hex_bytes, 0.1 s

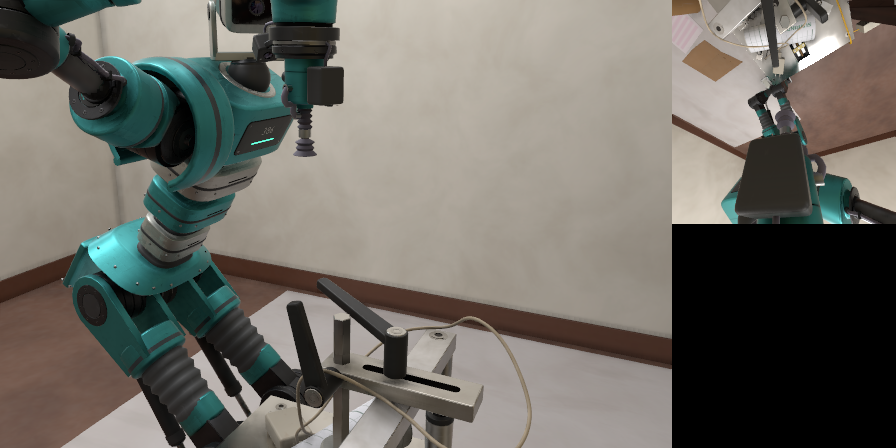R -32 110 617, 0 100 1, -70 0 -71, 40. Camera 1134, 0 29 96, 100 -1 0

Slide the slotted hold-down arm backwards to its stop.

86C8508FD7FF7FC87F000
